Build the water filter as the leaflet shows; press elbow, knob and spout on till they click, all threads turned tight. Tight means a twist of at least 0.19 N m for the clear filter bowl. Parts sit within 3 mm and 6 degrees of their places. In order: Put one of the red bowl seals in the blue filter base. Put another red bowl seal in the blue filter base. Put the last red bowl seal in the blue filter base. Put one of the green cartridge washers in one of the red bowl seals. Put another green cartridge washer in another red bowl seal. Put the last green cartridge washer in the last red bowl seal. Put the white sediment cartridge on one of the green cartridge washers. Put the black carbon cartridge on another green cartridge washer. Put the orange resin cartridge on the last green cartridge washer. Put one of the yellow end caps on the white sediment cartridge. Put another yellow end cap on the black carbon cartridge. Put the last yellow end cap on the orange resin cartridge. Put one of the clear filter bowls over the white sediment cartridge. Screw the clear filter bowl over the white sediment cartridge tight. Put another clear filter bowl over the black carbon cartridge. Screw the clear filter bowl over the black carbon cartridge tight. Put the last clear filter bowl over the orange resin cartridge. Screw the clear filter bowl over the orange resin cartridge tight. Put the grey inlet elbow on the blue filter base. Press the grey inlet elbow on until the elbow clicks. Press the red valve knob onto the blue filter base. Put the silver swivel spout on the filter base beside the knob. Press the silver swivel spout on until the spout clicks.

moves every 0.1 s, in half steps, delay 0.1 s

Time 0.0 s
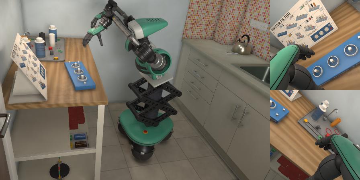C528 R440613720500600501408500460096t515488623i521606624m504606625r487607622l472604602e501607793 L444616609501600500592499540096t515512623i521394624m504394625r487393622l472396602e527607574

hold
L501500497
L502502492502502499500
L503508480504504500500
L505516468506506499500
R502498499 L510524453507508501500
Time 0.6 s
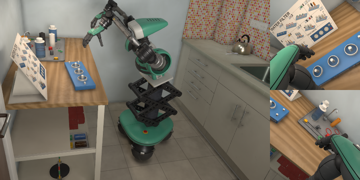C528 R440614720500600501408500460096t515488623i521606624m504606625r487607622l472604602e501607793 L444616607501600502592498539096t515512623i521394624m504394625r487393622l472396602e528608573

L514532439510510501500
L520538425510510501500e542556456
L526544412510512501500e548566455
L534550401509510504500
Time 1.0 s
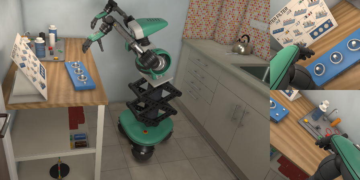C528 R440613720500600501408500460096t515488623i521606624m504606625r487607622l472604602e501607793 L446621598501600507594497534096t515512623i521394624m504394625r487393622l472396602e534616566

L543556393507510505500
L556562388503508505500e591564467
L568564384498508505500e603564474
L578564382494504506500e611554485
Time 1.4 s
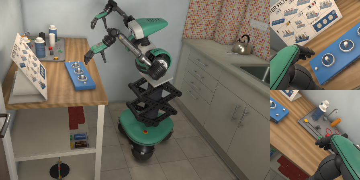C528 R440613720500600501408500460096t515488623i521606624m504606625r487607622l472604602e501607793 L454634576498599512597498526096t515512623i521394624m504394625r487393622l472396602e549629558

L591560384490502506500e615542497
L601552390481502504500
L610548399477502499500
L613536407473502497500
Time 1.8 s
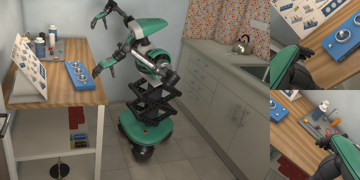C528 R440613720500600501408500460096t515488623i521606624m504606625r487607622l472604602e501608793 L469644555495600507597503523096t515512623i521394624m504394625r487393622l472396602e572638556

L614526417468502493500e609484542
L612516430465502490500e600468547
L605504443464504486500e589456551
L596496455465506483500e573452553
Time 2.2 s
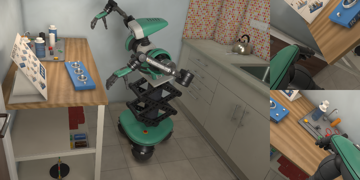C528 R440613720500600501408500460096t515488623i521606624m504606625r487607622l472604602e501607793 L494652534498599484598505520096t515512623i521394624m504394625r487393622l472396602e595636564

L583486464466506480500e559448552
L572484473469506481500e547448551
L560482480471506482500e535450547
L548482487474508482500e525454541
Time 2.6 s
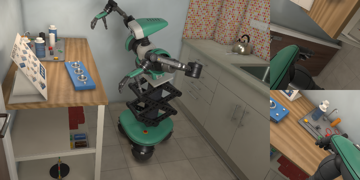C528 R440613720500600501408500460096t515488623i521606624m504606625r487607622l472604602e501607793 L511650526508593464599498516096t515512623i521394624m504394625r487393622l472396602e608626574

L536482491479506484500e519460533
L527486494486504487500e509470525
L517490497491504492500e504480516
hold
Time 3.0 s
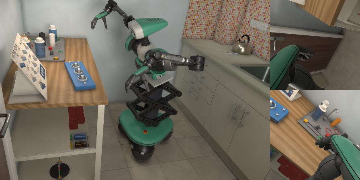C528 R440613720500600501408500460096t515488623i521606624m504606625r487607622l472604602e501607793 L521646523516584448599489513096t515512623i521394624m504394625r487393622l472396602e612617581

hold
hold
L501508502505502502500
L500518504513506502500
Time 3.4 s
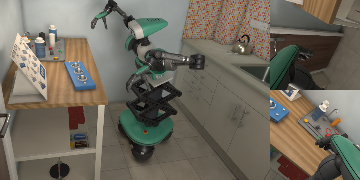C528 R440613720500600501408500460096t515488623i521606624m504606625r487607622l472604602e501607793 L521645523517582446599487511096t515512623i521394624m504394625r487393622l472396602e612616582

L500530509524512505500
L500540512529516507500
L501544511532516507500
L501548511532516507500
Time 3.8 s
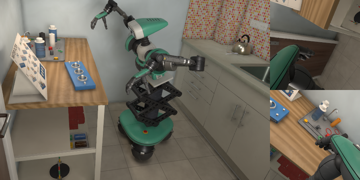C528 R440613720500600501408500460096t515488623i521606624m504606625r487607622l472604602e501607793 L521651525511589456599489503096t515512623i521394624m504394625r487393622l472396602e613620581

L500556512533516506500
L500570512533518506500
L500586512533518506500
L500600512532516507500
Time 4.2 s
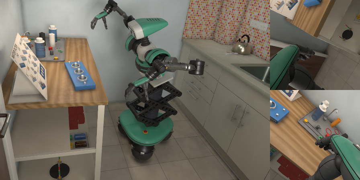C528 R440613720500600501408500460096t515488623i521606624m504606625r487607622l472604602e501607793 L521661528504597474599494491096t515512623i521394624m504394625r487393622l472396602e612625579

L500606509532516507500
L500606509532516507500
L501588506526514506500
L500564504518510504500
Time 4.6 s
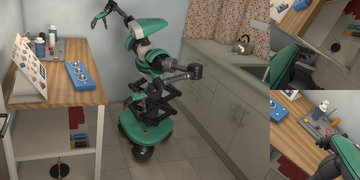C528 R440613720500600501408500460096t515488623i521606624m504606625r487607622l472604602e501607793 L521683531496600500597504478096t515512623i521394624m504394625r487393622l472396602e610630575

L501532502510504501500
L501512502
L500500500500500500500
hold
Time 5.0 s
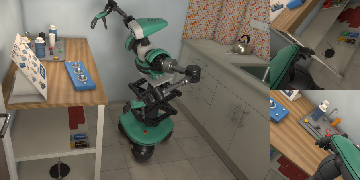C528 R440613720500600501408500460096t515488623i521606624m504606625r487607622l472604602e501607793 L521692532494599509596508474096t515512623i521394624m504394625r487393622l472396602e607633572

hold
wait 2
L501502502
L501512502498504497500
L501528502497512490500
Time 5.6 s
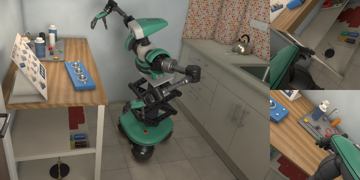C528 R440613720500600501408500460096t515488623i521606624m504606625r487607622l472604602e501607793 L520692532494599509596508474096t515512623i521394624m504394625r487393622l472396602e607633572

L501544502496518484500
L501558506494524481500
L505572509493530476500e459504472
L510586513493536472500e450508468
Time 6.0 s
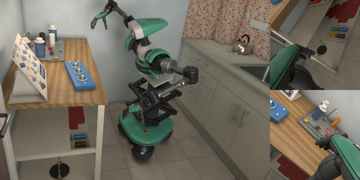C528 R440613720500600501408500460096t515488623i521606624m504606625r487607622l472604602e501607793 L521700533504600506593498463096t515512623i521394624m504394625r487393622l472396602e603634569

L515602519494542469500e444522465
L521614525497546467500e441532469
L531624531502552467500
L544636542505554465500
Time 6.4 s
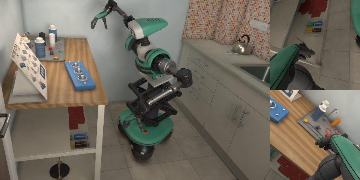C528 R440613720500600501408500460096t515488623i521606624m504606625r487607622l472604602e501607793 L526723536528596497573477436096t515512623i521394624m504394625r487393622l472396602e592637562

L554640550509556467500
L568644563514556467500e455580493
L583644575519556469500e463592503
L600642588525554467500e475600516
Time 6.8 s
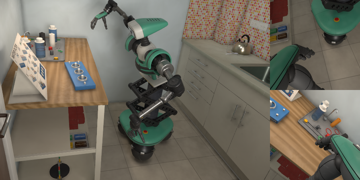C528 R440613720500600501408500460096t515488623i521606624m504606625r487607622l472604602e501607793 L536747545545589490541470414096t515512623i521394624m504394625r487393622l472396602e581651559

L613632599528552468500e486602528
L628622609532548471500e499602539
L638606618534544471500e514596549
L646590624537538472500e523590558
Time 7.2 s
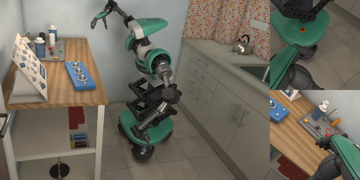C528 R440613720500600501408500460096t515488623i521606624m504606625r487607622l472604602e501607793 L563777567561578488498486401096t515512623i521394624m504394625r487393622l472396602e578671564

L648570628538534474500e532580565
L650552627538528474500e538568568
L643534624537524477500e542558570
L635518617536520478500e544546569
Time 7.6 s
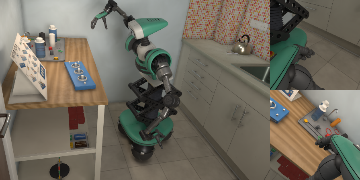C528 R440613720500600501408500460096t515488623i521606624m504606625r487607622l472604602e501607793 L593790592573568493476515404096t515512623i521394624m504394625r487393622l472396602e584688576

L622504606532516480500e542534566
L609496595529512482500e538526559
L592490581523508484500e533518550
L571488565519506489500e527510540
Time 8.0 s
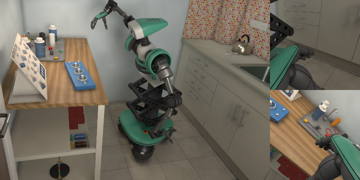C528 R440613720500600501408500460096t515488623i521606624m504606625r487607622l472604602e501607793 L615790611580560498470537412096t515512623i521394624m504394625r487393622l472396602e592696590

L552488547514504492500e519506530
L532492528509502495500e513504518
L514496513
L502500503502500499500
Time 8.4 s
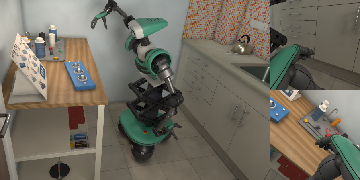C528 R440613720500600501408500460096t515488623i521606624m504606625r487607622l472604602e501607793 L627788621584555501470548418096t515512623i521394624m504394625r487393622l472396602e597697596

hold
hold
hold
hold
Ri498500500m500487500r500495501
